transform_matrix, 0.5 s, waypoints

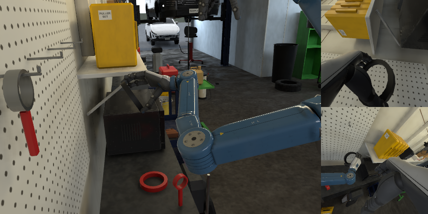R 600 59 834, 0 0 -100, 100 0 0, 136, tips 21 -15 175, 30 148 177, 6 149 178, -18 150 173, -40 147 146. L 920 273 476, 50 70 -50, -85 30 -44, 136, tips 21 22 171, 31 -159 170, 6 -162 169, -17 -156 169, -40 -153 142. Camera 135 1117 851, 56 -75 -35, -81 -59 -3
right matrix: 0.000 1.000 -0.002 0.600 1.000 0.000 0.000 0.059 0.000 -0.002 -1.000 0.834; gripper: 0.136; thumb: 0.021 -0.015 0.175; index: 0.030 0.148 0.177; middle: 0.006 0.149 0.178; ring: -0.018 0.150 0.173; little: -0.040 0.147 0.146
left matrix: 0.158 -0.849 0.504 0.920 -0.647 0.297 0.702 0.273 -0.746 -0.437 -0.503 0.476; gripper: 0.136; thumb: 0.021 0.022 0.171; index: 0.031 -0.159 0.170; middle: 0.006 -0.162 0.169; ring: -0.017 -0.156 0.169; little: -0.040 -0.153 0.142

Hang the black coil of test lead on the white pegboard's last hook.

right matrix: 0.000 1.000 -0.001 0.600 1.000 0.000 -0.001 0.059 -0.001 -0.001 -1.000 0.834
left matrix: 0.195 -0.743 0.640 0.923 -0.421 0.526 0.739 0.332 -0.886 -0.413 -0.211 0.591; thumb: 0.018 -0.009 0.176; index: 0.029 -0.137 0.177; middle: 0.006 -0.151 0.172; ring: -0.017 -0.149 0.171; little: -0.040 -0.154 0.141
